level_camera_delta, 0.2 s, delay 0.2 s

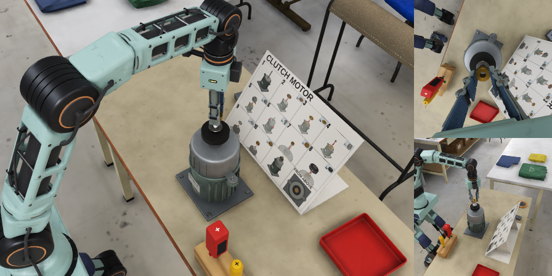R 25 785 699, 0 100 0, 25 0 97, 29. Base. Camera 1130, 0 79 62, 100 0 0

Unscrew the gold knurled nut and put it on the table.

R497497501500502500490
